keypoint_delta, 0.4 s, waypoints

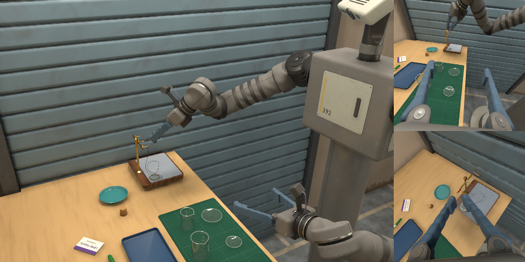R -148 568 1102, -65 73 19, 28 0 96, 16. L 167 601 775, -53 22 82, 84 7 53, 124. Camera 1581, 0 44 90, 100 0 0

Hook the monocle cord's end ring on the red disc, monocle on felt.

R576475490501502496504502505 L500500500
